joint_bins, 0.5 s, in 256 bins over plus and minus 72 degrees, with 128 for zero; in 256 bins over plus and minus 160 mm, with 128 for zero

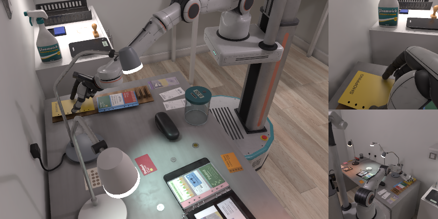R joints -31 76 43 -78 71 134, 876 268 36, 57 9 -81, 17 -99 1, 48, tips 22 19 177, 21 115 178, 9 62 95, -14 58 85, -30 57 77. Torso joints 506. Base. Camera 618 1255 809, -11 -74 -66, -99 16 -1

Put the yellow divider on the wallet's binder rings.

128 120 133 129 130 124 62 128 128 128 128 128 129 128 128 129 128 128 129 127 128 129 128 128 128 128
